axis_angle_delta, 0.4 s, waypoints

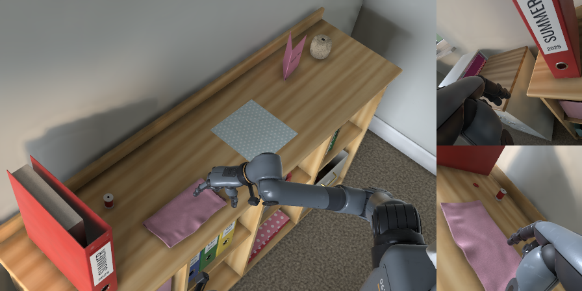R 454 -462 60, 9 -3 -100, 94 -33 9, 67, tips 17 -10 122, 29 103 124, 6 43 75, -13 40 67. L 617 -12 174, 0 0 -100, -100 0 0, 96, tips 17 13 122, 29 -106 123, 6 -107 125, -18 -107 121. Camera 605 434 1421, -9 -62 -78, -99 3 10

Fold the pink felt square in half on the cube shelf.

right position: -0.3 0.0 -0.4; rotation: -0.16 -0.09 -0.98 4.3; gripper: 3.2; thumb: 0.0 2.6 -1.4; index: -0.2 -2.4 -1.2; middle: 0.0 0.0 0.0; ring: 0.0 0.0 0.0
left position: 0.0 0.0 0.0
